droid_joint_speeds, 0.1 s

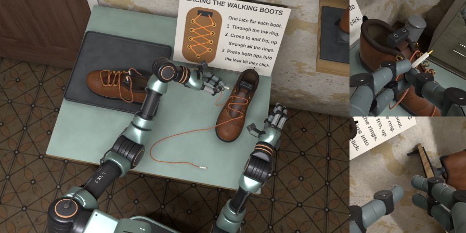R joints 26 -2 116 -1 -54 16, 693 -228 976, 100 1 -6, 6 -30 95, 8, tips 0 -13 145, 12 12 146, -12 12 147. L joints 58 -7 68 46 -90 63, 707 -9 939, 33 -80 -51, -81 -52 28, 0, tips 0 6 146, 12 -4 148, -12 -2 148. Torso joints 491. Base. Camera 100 -89 2144, 33 14 -93, 41 -91 1

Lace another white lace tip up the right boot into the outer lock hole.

[0.45, -0.21, -0.46, -0.13, -0.71, 0.42, 0.93, 0.000, 0.000, 0.000, 0.000, 0.000, 0.000, 0.000, 0.000, 0.000, 0.21, 0.06, -0.69, 0.06, 0.11, -0.37, 1.00, 0.000, 0.000, 0.000, 0.000, 0.000, 0.000, 0.000, 0.000, 0.000, 0.000, 0.000, 0.000, 0.00]
